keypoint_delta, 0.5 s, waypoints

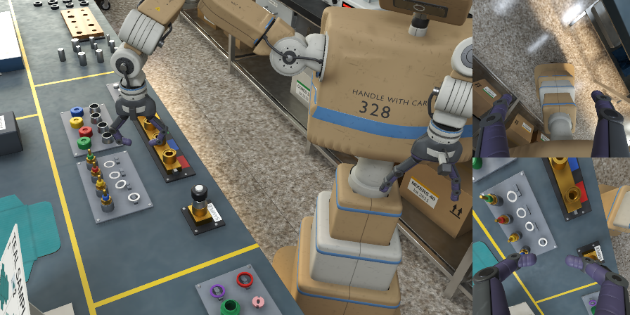R -213 671 872, 0 100 0, 100 0 1, 41, tips 0 -29 130, 0 28 130. L 420 635 693, 0 100 0, -99 0 15, 126, tips 0 75 146, 0 -74 147. Base. Camera 828, 2 63 78, 100 -4 0

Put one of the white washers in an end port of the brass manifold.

R474626467495500501504500501i500501500 L500500500499500499499500499
